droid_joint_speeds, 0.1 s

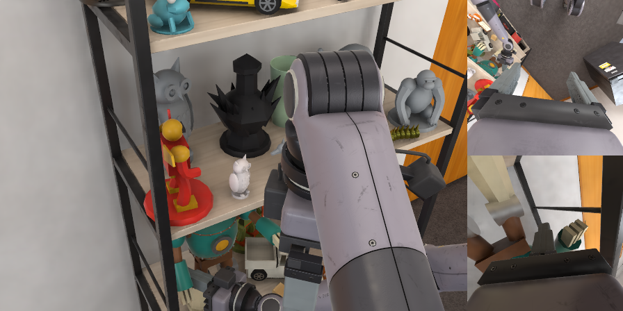R joints 34 28 -51 62 -61 -39 120, 664 -330 160, 97 -24 -7, 24 96 12, 0. L joints 125 -10 -79 48 -65 115 -113, 400 -52 586, 0 0 -100, 0 100 0, 94. Torso joints 294. Camera 385 272 968, 22 -77 -60, -96 -28 0

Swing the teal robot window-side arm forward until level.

[-0.07, 0.23, -0.15, 0.69, 0.51, -0.37, -0.48, 1.00, 0.01, -0.01, 0.00, -0.01, 0.00, 0.01, 0.00, 0.00, -0.003]
